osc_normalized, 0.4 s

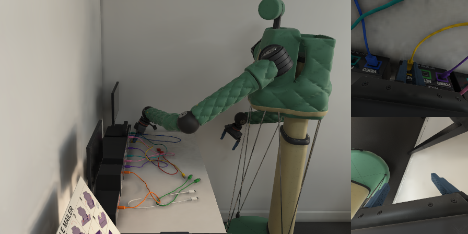R 247 -226 -5, 33 -15 -93, 68 -65 34, 110. L 863 -22 43, 42 7 -90, -17 99 0, 14. Base. Camera 413 2043 889, 9 -95 -31, -99 -11 4

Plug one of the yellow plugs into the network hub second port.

[-0.002, -0.001, 0.000, 0.000, 0.000, 0.000, -1.00, 0.108, 0.024, 0.006, 0.000, 0.000, 0.000, 1.00, 0.000, 0.000, 0.000]
